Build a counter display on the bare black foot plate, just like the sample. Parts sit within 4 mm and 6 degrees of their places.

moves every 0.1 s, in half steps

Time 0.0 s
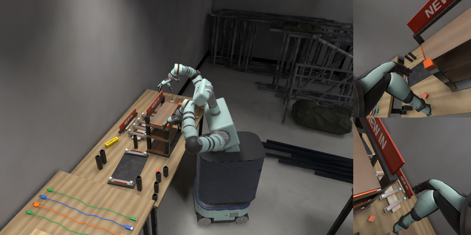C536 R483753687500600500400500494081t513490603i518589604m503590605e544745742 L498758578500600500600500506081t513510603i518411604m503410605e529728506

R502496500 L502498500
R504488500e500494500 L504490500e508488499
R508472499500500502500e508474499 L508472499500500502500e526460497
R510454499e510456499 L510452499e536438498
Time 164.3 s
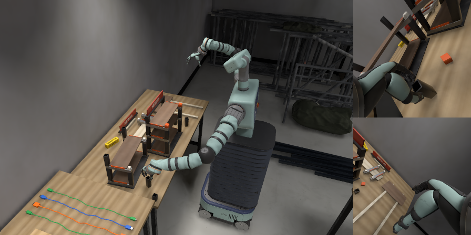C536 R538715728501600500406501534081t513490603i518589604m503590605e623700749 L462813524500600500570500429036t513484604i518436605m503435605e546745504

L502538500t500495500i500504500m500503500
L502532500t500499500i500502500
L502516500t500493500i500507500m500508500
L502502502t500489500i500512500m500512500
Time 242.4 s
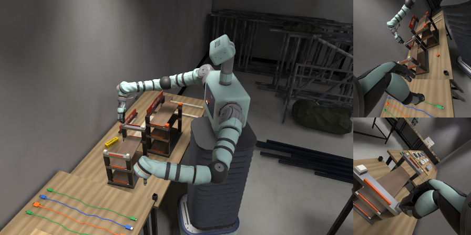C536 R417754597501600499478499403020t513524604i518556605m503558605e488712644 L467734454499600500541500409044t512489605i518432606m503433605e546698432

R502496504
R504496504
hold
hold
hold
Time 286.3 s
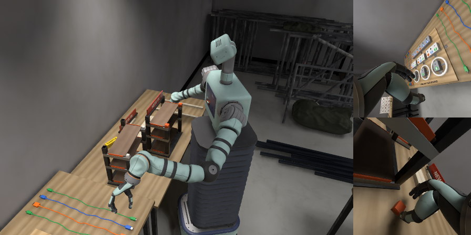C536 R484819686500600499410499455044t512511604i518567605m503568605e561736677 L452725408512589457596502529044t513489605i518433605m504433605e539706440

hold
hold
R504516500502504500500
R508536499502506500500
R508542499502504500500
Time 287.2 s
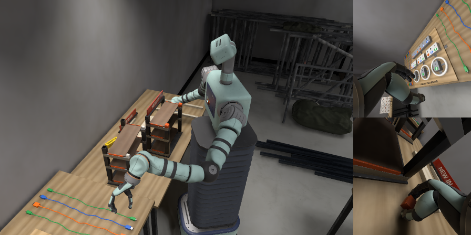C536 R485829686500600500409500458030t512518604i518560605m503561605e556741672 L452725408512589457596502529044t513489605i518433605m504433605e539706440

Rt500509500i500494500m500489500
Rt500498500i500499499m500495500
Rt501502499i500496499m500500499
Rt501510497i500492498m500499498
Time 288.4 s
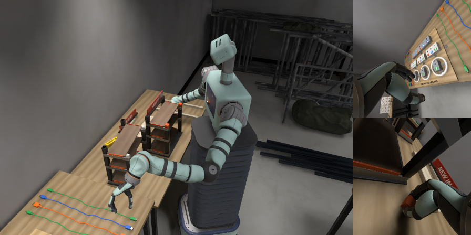C536 R485827686500600500409500458020t512522604i517554606m503555605e558740673 L452725408512589457596502529044t513489605i518433605m504433605e539706440

R490412499496494498500
R478390500491486495500
R464380500489480491500
R454378499487474489500
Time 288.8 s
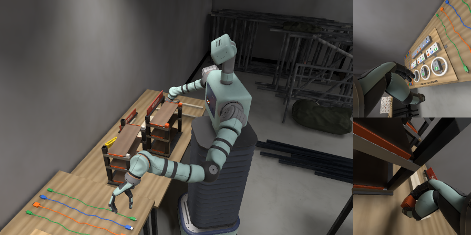C536 R480805686504600496413502450020t512522604i517554606m503555605e559728684 L452725408511589457596502529044t513489605i518433605m504433605e539706440

R448378499487470487500
R447380495487470487500
R447388471489468487500
R446400443493464487500
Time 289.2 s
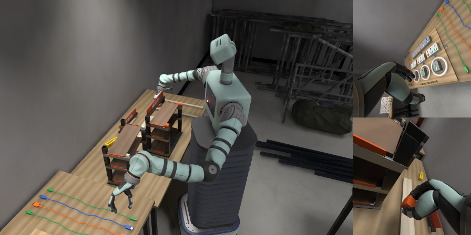C536 R469780683515598490427504432020t512522604i517554606m503555605e545716690 L452725408512589457596502529044t513489605i518433605m504433605e539706440

R450416419499462488500
R454430400501460492500
R457442390503462494500
R460450383505462493500
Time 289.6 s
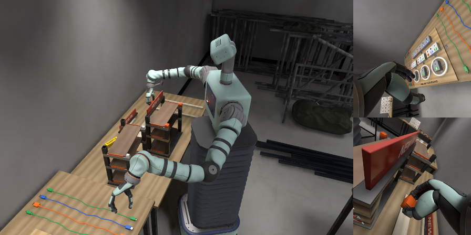C536 R459765663525597497450510414020t512522604i517554606m503555605e529711687 L452725408512589457596502529044t513489605i518433605m504433605e539706440

R460454383506462495500
R460454383506462495500
R462454383506464495500
R462454383506464497500
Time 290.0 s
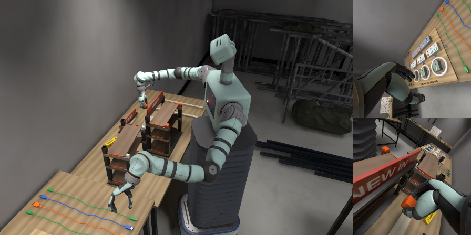C536 R451757640528596508474516405020t512522604i517554606m503555605e510710677 L452725408512589457596502529044t513489605i518433605m504433605e539706440

R462454383506464499500
R464458383504468500500
R472470378502478502500
R480482375499488506500
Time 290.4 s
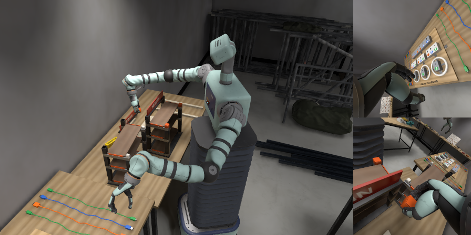C536 R441748611525595520500520402020t512522604i517554606m503555605e492707658 L452725408512589457596502529044t513489605i518433605m504433605e539706440

R488494377495496509500
R494502378493504511500
R496508378491508511500
R498512376489512513500
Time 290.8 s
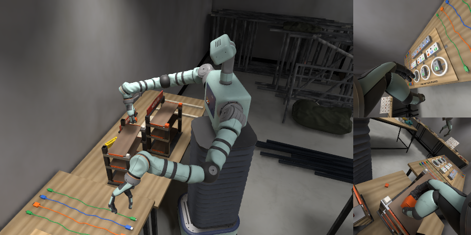C536 R439748583519597516499517401020t512522604i517554606m503555605e486709642 L452725408512589457596502529044t513489605i518433605m504433605e540706440

R498514376489512513500
R498514376489512513500
R496514378489512513500
R496514378489512513500
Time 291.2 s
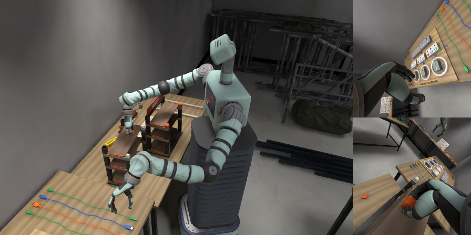C536 R437752555512599509490510401020t512522604i517554606m503555605e484712625 L452725408512589457596502529044t513489605i518433605m504433605e540706440

R498514378489514515500
R498512382489514515500
R498510398491510513500
R498510418493508511500
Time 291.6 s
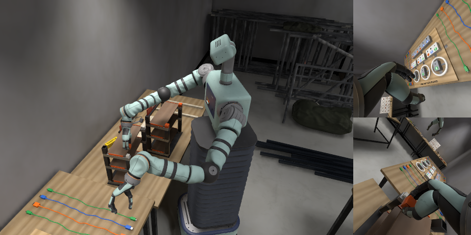C536 R436755532504600503482504402020t512522604i517554606m503555605e485712606 L452725408512589457596502529044t513489605i518433605m504433605e540706440

R499506452495506507500
R500500484
R500498500498502502500
R502498504498502502500
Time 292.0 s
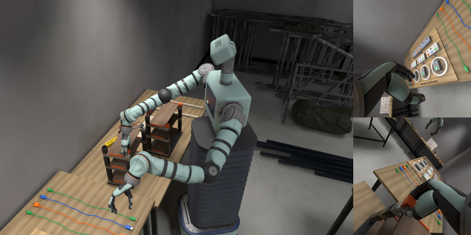C536 R436756522501600501478501402020t512522604i517554606m503555605e487711600 L452725408512589457596502529044t513489605i518433605m504433605e539706440

R502498502
hold
hold
hold
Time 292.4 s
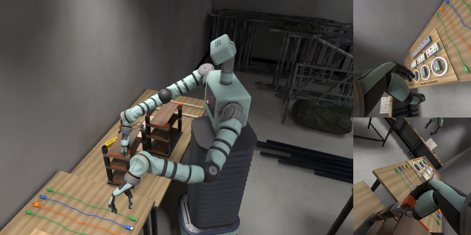C536 R436756522500600500478500402020t512522604i517554606m503555605e487711600 L452725408511589457596502529044t513489605i518433605m504433605e540706440

hold
hold
hold
hold
R505496506
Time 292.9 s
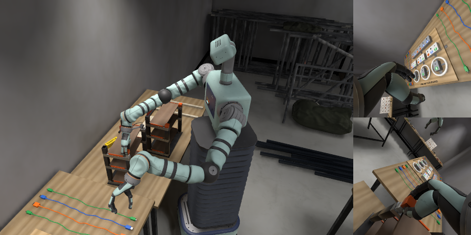C536 R436756522500600500478500403020t512522604i517554606m503555605e487711600 L452725408511589457596502529044t513489605i518433605m504433605e540706440

hold
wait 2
R502498504
R505502506500500498500t501515496m501495497
R505506506
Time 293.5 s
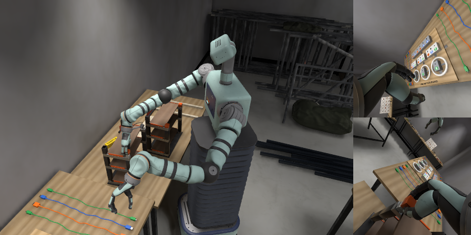C536 R436757522501600500478500403020t512522604i517554606m503555605e487712601 L452725408511589457596502529044t513489605i518433605m504433605e540706440

R504508504
R504508504
R502508504
R502508502
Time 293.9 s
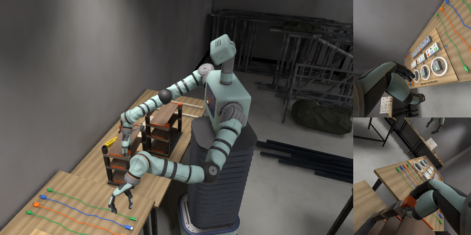C536 R436759522501600500478500403020t512522604i517554605m504555604e487713600 L452725408512589457596502529044t513489605i518433605m504433605e540706440

R502506502
R502506504
R502508504
R502508504
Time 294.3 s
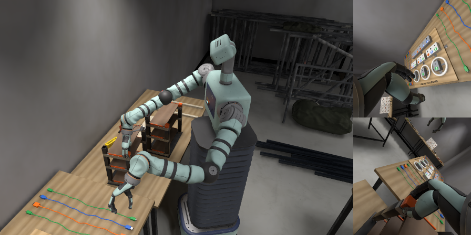C536 R436762522501600500478500403020t512522604i517554605m504555604e488713599 L452725408512589457596502529044t513489605i518433605m504433605e540706440

R502506504
R504504504
hold
hold
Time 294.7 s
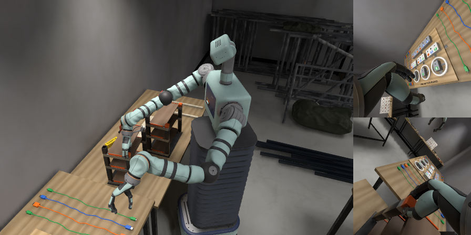C536 R436763522501600500478500403020t512522604i517554605m504555604e488714599 L452725408512589457596502529044t513489605i518433605m504433605e540706440

R502498504t501511497i500492497m500496499 L496508524508502503500
Rt500504499i500497499m500499499 L487522548517504504500
Rt500499500i500501500m500501500 L479536572527506507500
Rt500499500i500501500m500501500 L471548593535506509500
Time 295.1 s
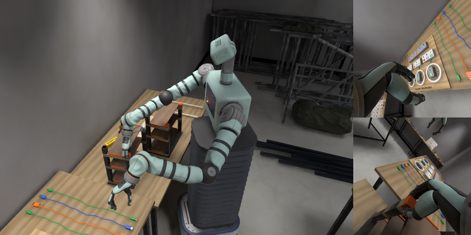C536 R436763522501600500478500403022t512521604i518555605m504556604e488714599 L449730417507594468596502526044t513489605i518433605m504433605e538710442

Rt500498500i500502500m500502500 L468554604539508510500
R502492504t500499500i500501500m500501500 L468556606539508510500
R502472504t500497500i500503500m500503500 L468556604541508508500
R501450510t501491500i500511500m500509500 L468556604541508508500
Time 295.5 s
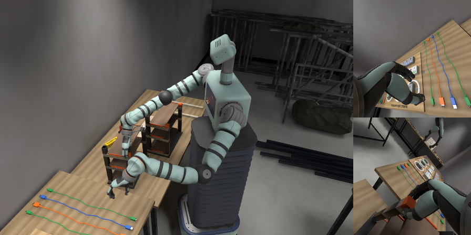C536 R436761523501600500478500403026t511519604i518557605m504558604e488713600 L441743440500600497598501521044t513489605i518433605m504433605e535719449

R492444539t501492501m500509501 L466558604541508508500
R481448572m500507501 L466558606541508508500
R472462601 L466556606541508508500
R467478616 L466558606541508506500
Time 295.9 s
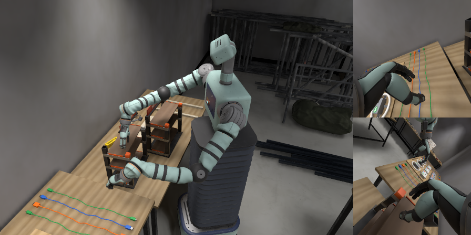C536 R432751536500600500478500403044t512511605i518567605m504567605e484712613 L433757464495596528599500515044t513489605i518433605m504433605e531727459

R466486622 L468558602541508506500
R464486622 L469554596539508506500
R466486620 L475542575529506505500
R470488620 L485528552520504502500
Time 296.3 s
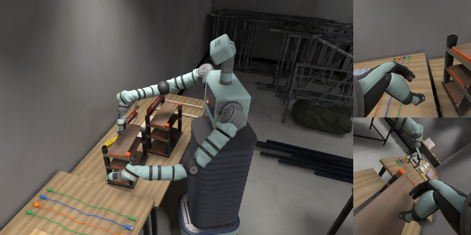C536 R424749563501600500478500403044t512511605i518568605m504567605e484712629 L426768485495585553600500510044t513489605i518433605m504433605e525731471

R479488615 L495514527510502501500
R488490606 L501500510
R500492580
R510496557
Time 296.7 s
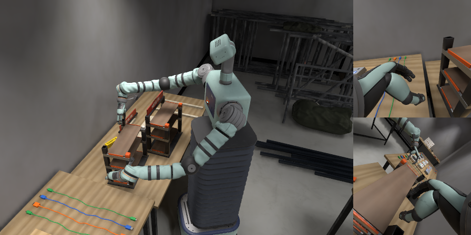C536 R420747585501600500478500402044t512511605i518568605m504567605e487712642 L425770489495582557600500509044t513489605i518433605m504433605e523731473

R519496554
R526498562
R526498562 L502496500
R524496556
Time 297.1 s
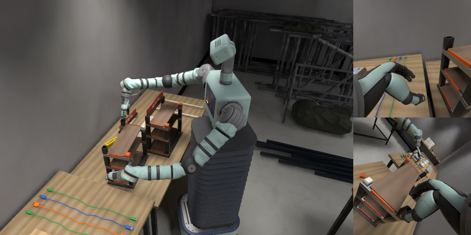C536 R425747598500600500478500403044t512511605i518568605m504567605e492713653 L425771489495582557600500509044t513489605i518433605m504433605e523731473

R523500554
R526504560500498500500
R532512579
R540522597500500500500
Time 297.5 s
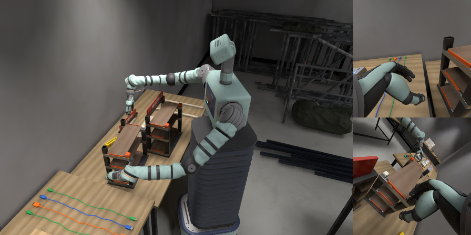C536 R430749612500600500478500402044t512511605i518568605m504567605e499714663 L425771489495582557600500509044t513489605i518433605m504433605e523731473

R545528604
R542528602
R534522581
R523514554
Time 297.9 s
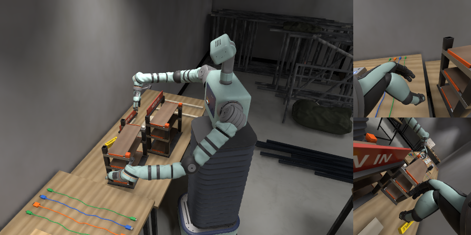C536 R439755633500600499478499402044t512511605i518568605m504567605e511715675 L425770489495582557600500509044t513489605i518433605m504433605e523731473

R513506525
R505500506
hold
R502496498
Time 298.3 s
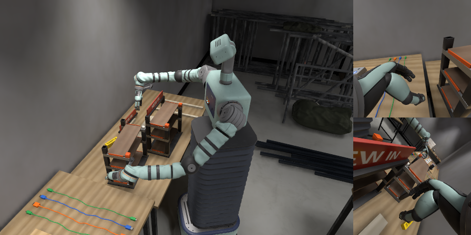C536 R440756637500600500478500402044t512511605i518568605m504567605e513715676 L425770489495582557600500509044t513489605i518433605m504433605e523731473

hold
hold
R504496498 L504496498
R501496494 L506496497
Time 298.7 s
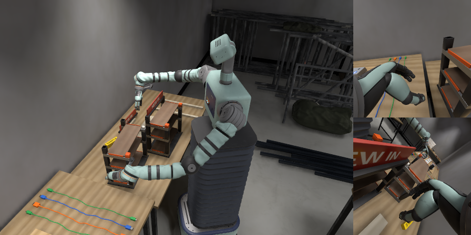C536 R440756637500600500478500402044t512511605i518568605m504567605e513715676 L425770489495582557600500509044t513489605i518433605m504433605e523731473

hold
hold
L502498498
R504498500
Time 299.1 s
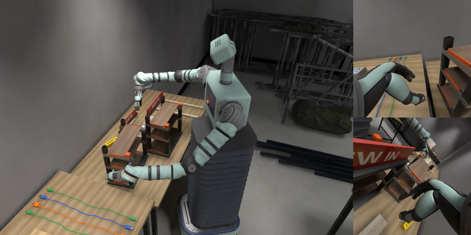C536 R440756636500600500478500402044t512511605i518568605m504567605e512715676 L425771488495582557600500509044t513489605i518433605m504433605e523731473

B499499501
B495494504
B489486508
B483477512
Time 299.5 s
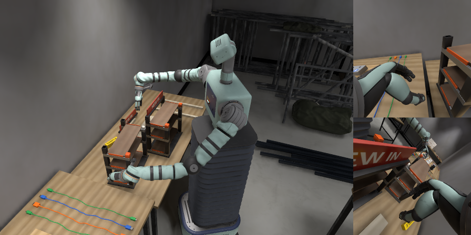C536 R441756637500600500480500402044t512511605i518568605m504567605e513715679 L428771489494582557599500511044t513489605i518433605m504433605e526731475

B477469516
B472463520
B468457523
B465453525
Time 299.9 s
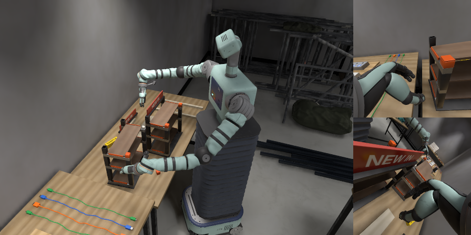C536 R447756649500600500486500401044t512511605i518568605m504567605e516715693 L444770501490582556599500517044t513489605i518433605m504433605e541731490

B463449528
B461447529
B460446529
B460446529
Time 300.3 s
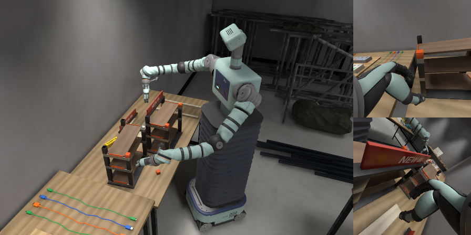C536 R452756664500600500495500400044t512511605i518568605m504567605e517715713 L462771516485582555597500525044t513489605i518433605m504433605e560731514

B462447529
B464450527
B466454525
B469459522
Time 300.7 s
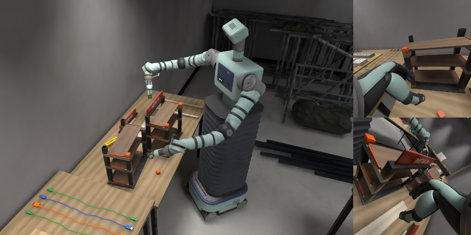C536 R456756678500600500503500400044t512511605i518568605m504567605e517715732 L478770532481582554594500533044t513489605i518433605m504433605e575731538

B474465519
B479472515
B485480511
B491488506
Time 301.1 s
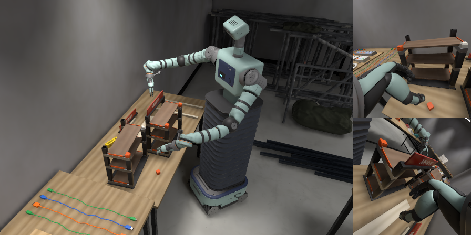C536 R458756686500600499507499400044t512511605i518568605m504567605e516715743 L486770540479582553593500537044t513489605i518433605m504433605e584731552

hold
hold
hold
hold
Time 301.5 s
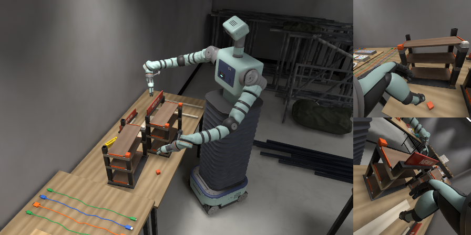C536 R458756685500600500507500400044t512511605i518568605m504567605e516715744 L486771539479582553593500537044t513489605i518433605m504433605e585731553

hold
R505496506
R502500502 L504500504
R502510498e496510498 L502512500e496512500
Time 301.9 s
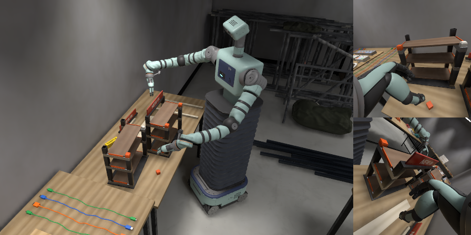C536 R458756686500600500507500400044t512511605i518568605m504567605e516715745 L486771540479582553593500537044t513489605i518433605m504433605e585731553

R502524498e496522500 L502526498e496528498
R502536498e496534502 L502538498e498542496
R502544498e496540500 L502544498e498546496
R504546500500500500500e496544500 L502546500e498548498
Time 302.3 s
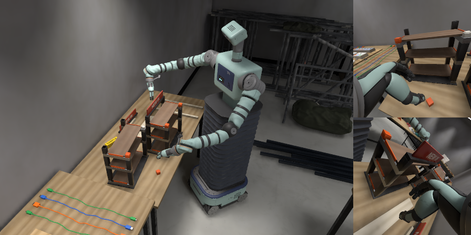C536 R458767685501600500507500400044t512511605i518568605m504567605e516722745 L486781540479582553593500537044t513489605i518433605m504433605e585739553

R504540502e496540502 L502540500500500500500e498546496
R502536502e494538503 L504536500e499546494
R502536500e494538501 L504536500e499546494
R502536498e494538501 L502538500e499546494
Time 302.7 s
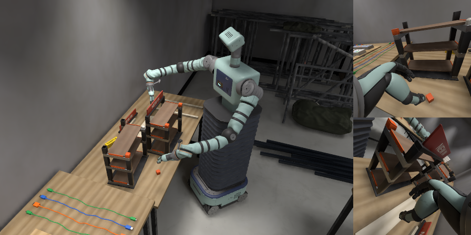C536 R458776686501600500507500400044t512511605i518568605m504567605e515731746 L486790540479582553593500537044t513489605i518433605m504433605e585750552

R502536498e494538501 L502538500e499546494
R502538500e494538503 L502538500e499546494
R504536502e494538503 L504536502e499546494
R504532500e494536503 L504532502e501544492
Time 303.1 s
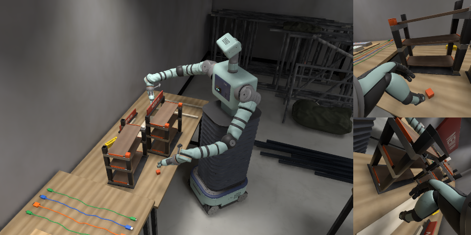C536 R458785685501600500507500400044t512511605i518568605m504567605e514739747 L486800540479582553593500537044t513489605i518433605m504433605e586761551

R502532500e492536503 L502532500e499542490
R502534500e492536503 L502534500e499544490
R502534500e492536503 L502534500e501546490
R502532500e492534505 L502532500e501544488
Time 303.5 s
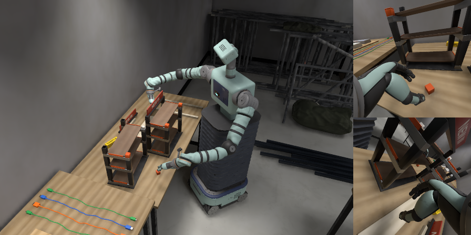C536 R458793685500600500507500400044t512511605i518568605m504567605e513747749 L486808540479582553593500537044t513489605i518433605m504433605e587771549

R504526500e493530507 L502526500e502542484
R504514502e493522507 L502514500e502534484
Re494510503 L502500500e501514488
hold
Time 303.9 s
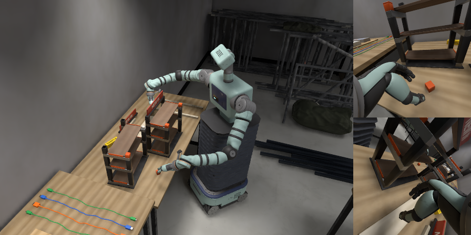C536 R458796685500600500507500400044t512511605i518568605m504567605e512751751 L486810540479582553593500537044t513489605i518433605m504433605e588778545

hold
L504500502
hold
L500502502
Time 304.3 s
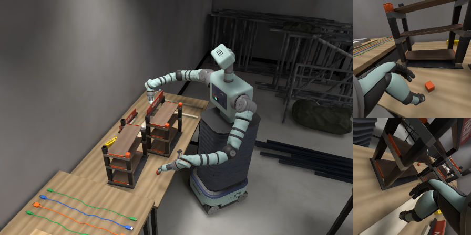C536 R458796686500600500507500400044t512511605i518568605m504567605e512751751 L486810540479582553593500537044t513489605i518433605m504433605e588777545

L485512516508502503500
L471522533517502506500
R502498500 L462532544521504510500
L460536546523504510500
